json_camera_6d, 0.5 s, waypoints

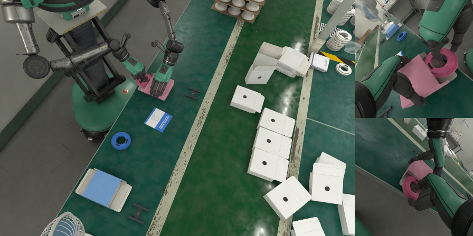R -203 -214 1275, -6 51 86, 92 37 -15, 8, tips 15 31 124, 16 63 125, 7 45 62, -10 43 56, -22 41 50. L -94 -166 1260, -10 51 86, 48 -73 49, 96, tips 15 16 120, 21 -113 121, 4 -110 122, -12 -107 121, -28 -104 102. Base. Camera 1039, 6 -50 -86
{"right": {"position": [-0.203, -0.214, 1.275], "rotation": [0.390, -0.781, 0.488, 0.919, 0.366, -0.148], "gripper": 0.008, "thumb": [0.015, 0.031, 0.124], "index": [0.016, 0.063, 0.125], "middle": [0.007, 0.045, 0.062], "ring": [-0.010, 0.043, 0.056], "little": [-0.022, 0.041, 0.050]}, "left": {"position": [-0.094, -0.166, 1.260], "rotation": [-0.870, -0.463, 0.171, 0.483, -0.728, 0.486], "gripper": 0.096, "thumb": [0.015, 0.016, 0.120], "index": [0.021, -0.113, 0.121], "middle": [0.004, -0.110, 0.122], "ring": [-0.012, -0.107, 0.121], "little": [-0.028, -0.104, 0.102]}, "base": [0.000, 0.000, 0.000]}

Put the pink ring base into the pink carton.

{"right": {"position": [-0.179, -0.200, 1.276], "rotation": [0.390, -0.782, 0.486, 0.921, 0.335, -0.200], "gripper": 0.009, "thumb": [0.015, 0.029, 0.124], "index": [0.016, 0.064, 0.125], "middle": [0.007, 0.045, 0.062], "ring": [-0.010, 0.042, 0.056], "little": [-0.021, 0.041, 0.051]}, "left": {"position": [-0.094, -0.165, 1.261], "rotation": [-0.870, -0.463, 0.169, 0.483, -0.731, 0.481], "gripper": 0.096, "thumb": [0.013, 0.011, 0.121], "index": [0.020, -0.104, 0.124], "middle": [0.004, -0.108, 0.123], "ring": [-0.012, -0.103, 0.122], "little": [-0.028, -0.104, 0.102]}, "base": [0.000, 0.000, 0.000]}
